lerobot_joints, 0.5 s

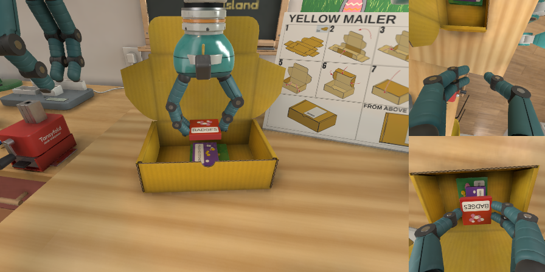R joints 84 24 -60 76 70 -95 -28, 512 1 95, 1 0 -100, -4 100 0, 50, tips 0 -35 145, 12 33 147, -12 33 147. L joints 116 67 -102 108 -74 71 -118, 458 195 198, 0 0 -100, -100 -4 0, 26, tips 0 22 145, 12 -21 146, -12 -21 146. Torso joints 459. Base. Head 0 32. Camera 196 0 267, 85 0 -53, 0 -100 0
{"right_j1.pos": 83.9, "right_j2.pos": 24.1, "right_j3.pos": -60.0, "right_j4.pos": 76.2, "right_j5.pos": 69.8, "right_j6.pos": -94.9, "right_j7.pos": -27.5, "right_grip.pos": 40, "right_thumb_x.pos": 0.0, "right_thumb_y.pos": -34.7, "right_thumb_z.pos": 145.3, "right_index_x.pos": 11.5, "right_index_y.pos": 32.7, "right_index_z.pos": 146.7, "right_middle_x.pos": -11.5, "right_middle_y.pos": 32.8, "right_middle_z.pos": 146.7, "left_j1.pos": 116.5, "left_j2.pos": 67.3, "left_j3.pos": -102.0, "left_j4.pos": 108.4, "left_j5.pos": -74.3, "left_j6.pos": 71.1, "left_j7.pos": -118.3, "left_grip.pos": 20, "left_thumb_x.pos": 0.0, "left_thumb_y.pos": 21.7, "left_thumb_z.pos": 145.1, "left_index_x.pos": 11.5, "left_index_y.pos": -21.5, "left_index_z.pos": 146.5, "left_middle_x.pos": -11.5, "left_middle_y.pos": -20.8, "left_middle_z.pos": 146.2, "t1.pos": 459.4, "forward.pos": 0.0, "left.pos": 0.0, "turn_left.pos": 0.0, "pan.pos": 0.1, "tilt.pos": 32.0}

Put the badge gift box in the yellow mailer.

{"right_j1.pos": 81.2, "right_j2.pos": 22.8, "right_j3.pos": -63.4, "right_j4.pos": 73.2, "right_j5.pos": 67.9, "right_j6.pos": -89.8, "right_j7.pos": -29.3, "right_grip.pos": 28, "right_thumb_x.pos": 0.0, "right_thumb_y.pos": -24.7, "right_thumb_z.pos": 143.3, "right_index_x.pos": 11.5, "right_index_y.pos": 24.5, "right_index_z.pos": 145.5, "right_middle_x.pos": -11.5, "right_middle_y.pos": 24.6, "right_middle_z.pos": 145.5, "left_j1.pos": 116.4, "left_j2.pos": 67.3, "left_j3.pos": -102.1, "left_j4.pos": 108.4, "left_j5.pos": -74.4, "left_j6.pos": 71.1, "left_j7.pos": -118.3, "left_grip.pos": 20, "left_thumb_x.pos": 0.0, "left_thumb_y.pos": 22.0, "left_thumb_z.pos": 145.0, "left_index_x.pos": 11.5, "left_index_y.pos": -21.6, "left_index_z.pos": 146.4, "left_middle_x.pos": -11.5, "left_middle_y.pos": -19.9, "left_middle_z.pos": 145.5, "t1.pos": 459.5, "forward.pos": 0.0, "left.pos": 0.0, "turn_left.pos": 0.0, "pan.pos": 0.1, "tilt.pos": 32.0}
